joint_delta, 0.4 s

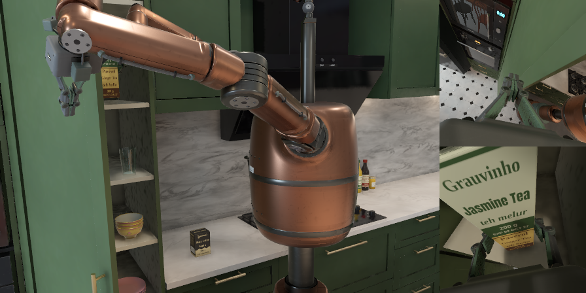R joints 131 28 -97 34 -101 91 -118, 752 -130 902, 65 -50 -57, -62 -79 0, 83. L joints 111 82 -111 36 -23 95 -68, 618 520 802, 41 -58 -70, -76 -64 8, 0. Torso joints 726. Camera 236 1355 841, 5 -99 -16, -100 -4 -3

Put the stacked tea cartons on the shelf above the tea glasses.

R489517495543497495532496 L500501500501500500500501
